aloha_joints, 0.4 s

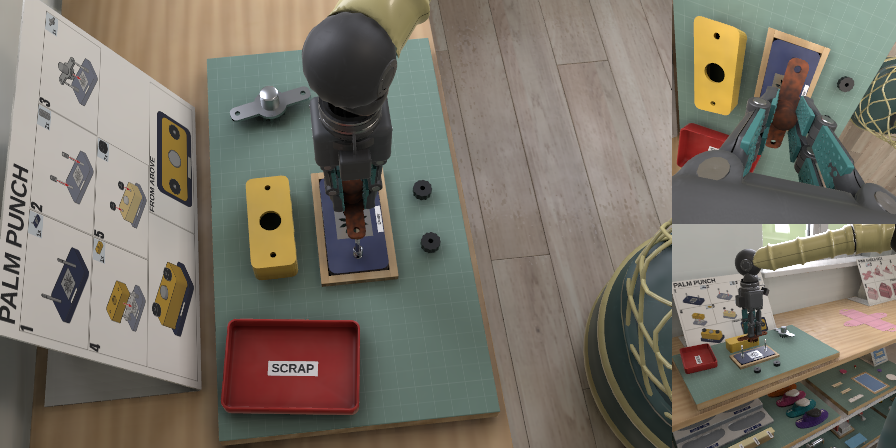R joints 120 17 63 86 -59 -77 -37, 789 43 143, 0 0 -100, -100 -9 0, 23. Torso joints 457. Camera 791 510 964, 2 -45 -89, -100 1 -3
[2.096, 0.298, 1.103, 1.502, -1.033, -1.344, -0.643, 0.20, 0.457]

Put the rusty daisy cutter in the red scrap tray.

[2.117, 0.165, 1.053, 1.358, -0.936, -1.339, -0.192, 0.15, 0.457]
